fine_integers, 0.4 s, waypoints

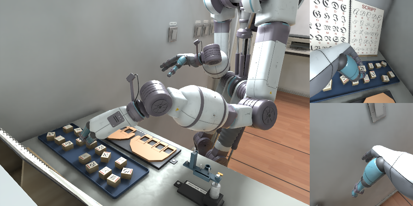R 335 -85 145, 82 -3 -58, -4 -100 0, 119, tips 21 -14 152, 30 130 154, 6 130 155. L 723 387 72, 42 -55 -72, -78 -63 2, 8, tips 22 -38 153, 24 -77 154, 9 -54 80. Base. Camera 684 1030 474, -23 -88 -41, -97 23 4
33516,-8463,14492,27741,-514,14390,11900,2130,-1360,15190,2994,12960,15360,575,13027,15451,72335,38742,7236,23798,-11289,9451,786,2167,-3765,15265,2408,-7741,15428,859,-5441,8002,0,0,0

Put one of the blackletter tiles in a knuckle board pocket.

33595,-8508,14487,27642,-481,14560,11900,2124,-1353,15192,2996,12954,15362,572,13022,15453,68541,37911,7135,26071,-7692,10132,0,2250,-4620,15009,2523,-6901,15184,858,-5521,7886,29,19,5
